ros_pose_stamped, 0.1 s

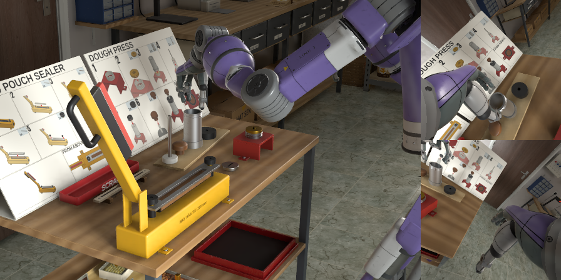R 372 -196 174, 0 0 -100, 100 0 0, 96, tips 15 -12 123, 21 106 124, 4 106 125, -13 107 122. L 575 141 139, 0 0 -100, -94 34 0, 61, tips 15 -9 124, 24 -85 126, 6 -85 125, -10 -40 66. Base. Camera -506 1616 737, 53 -77 -36, -82 -57 1
right_pose: {position: {x: 0.3719, y: -0.1957, z: 0.1737}, orientation: {x: 0.707, y: 0.707, z: 0.000, w: 0.000}}
right_gripper: {position: 0.0960}
right_thumb: {thumb_x: 0.0149, thumb_y: -0.0120, thumb_z: 0.1231}
right_index: {index_x: 0.0211, index_y: 0.1056, index_z: 0.1242}
right_middle: {middle_x: 0.0039, middle_y: 0.1063, middle_z: 0.1253}
right_ring: {ring_x: -0.0126, ring_y: 0.1067, ring_z: 0.1216}
left_pose: {position: {x: 0.5752, y: 0.1411, z: 0.1394}, orientation: {x: 0.573, y: -0.819, z: 0.001, w: 0.001}}
left_gripper: {position: 0.0609}
left_thumb: {thumb_x: 0.0149, thumb_y: -0.0089, thumb_z: 0.1243}
left_index: {index_x: 0.0236, index_y: -0.0847, index_z: 0.1255}
left_middle: {middle_x: 0.0061, middle_y: -0.0849, middle_z: 0.1251}
left_ring: {ring_x: -0.0100, ring_y: -0.0404, ring_z: 0.0659}
base: {forward: 0.0000, left: 0.0000, turn_left: 0.000}

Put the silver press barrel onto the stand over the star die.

right_pose: {position: {x: 0.3718, y: -0.1956, z: 0.1737}, orientation: {x: 0.707, y: 0.707, z: 0.000, w: 0.000}}
left_pose: {position: {x: 0.5771, y: 0.1424, z: 0.1324}, orientation: {x: 0.573, y: -0.820, z: 0.001, w: -0.002}}
left_gripper: {position: 0.0613}
left_thumb: {thumb_x: 0.0149, thumb_y: -0.0082, thumb_z: 0.1243}
left_index: {index_x: 0.0236, index_y: -0.0849, index_z: 0.1256}
left_middle: {middle_x: 0.0061, middle_y: -0.0851, middle_z: 0.1252}
